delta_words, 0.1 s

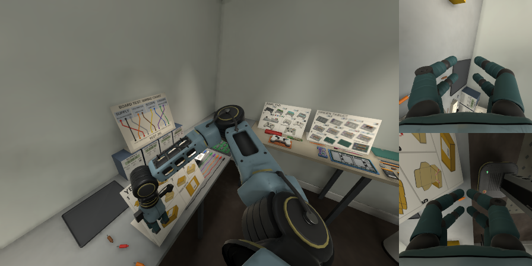R -155 525 254, 0 100 0, 79 0 -62, 3, tips 19 -10 131, 19 9 131, -19 10 131, -19 -10 131. L -354 504 69, -81 53 26, -51 -85 16, 29, tips 18 23 131, 19 -22 131, -19 -22 131, -19 22 131. Base. Head -52 30. Camera 1485, 0 50 86, 100 0 0

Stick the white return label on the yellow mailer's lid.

R near 1 close 1t500500500i500500500m500500500r500500500 L near 1 tipaway 0 open 1t500500500i500499501m500500501r500500500 B499441496
